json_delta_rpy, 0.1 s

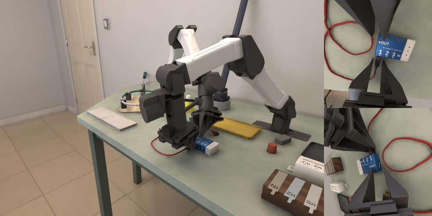R 356 126 31, 47 42 -78, -9 -85 -52, 27. L 422 142 22, -17 1 -99, 0 100 1, 24. Camera 894 504 367, -65 -67 -35, -71 70 -1

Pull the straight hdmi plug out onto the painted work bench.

{"right": {"position": {"x": 3.0, "y": -1.3, "z": 0.0}, "rotation": {"roll": -0.2, "pitch": -0.1, "yaw": 0.2}}, "left": {"grip": 0.27}}
